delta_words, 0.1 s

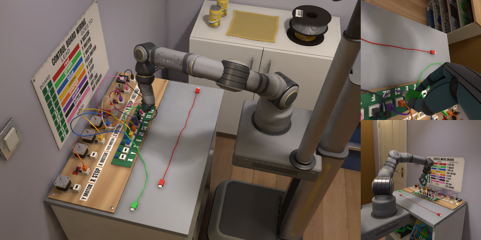R -132 955 938, -33 92 21, 32 32 -89, 5, tips 14 27 105, 13 52 105, 6 37 55. Base. Camera 1960, 0 74 68, 100 0 0

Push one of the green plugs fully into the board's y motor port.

R left 23 near 37 tipnear 6 cw 7 tipleft 9 close 5t501510497i501491497m500500498 B500500500
